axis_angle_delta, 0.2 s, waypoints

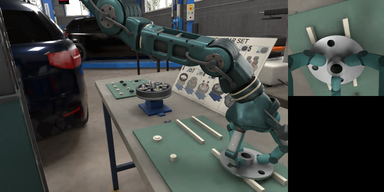R 359 -481 19, 0 0 -100, -62 79 0, 38, tips 0 -28 136, 24 14 137, -23 14 137. Base. Camera -18 -715 318, 45 83 -32, 87 -49 -5

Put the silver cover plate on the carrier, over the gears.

position: 0.0 0.0 0.0; gripper: 2.9; thumb: 0.0 0.5 0.0; index: -0.5 -0.3 0.0; middle: 0.5 -0.3 0.0
base: 0.0 0.0 0.0
